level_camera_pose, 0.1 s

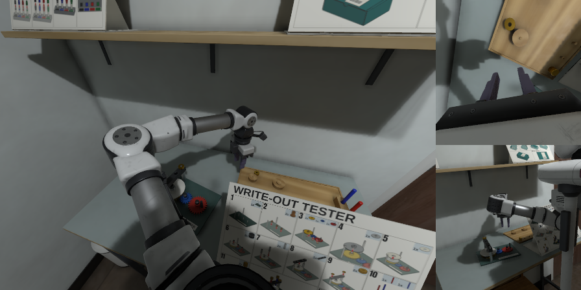R 95 475 470, 0 100 0, 37 0 -93, 40. Base. Camera 1475, 0 63 78, 100 0 0
R524619367500600500537500407040 B500500500

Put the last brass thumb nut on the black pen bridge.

R535622369500600500573500432040
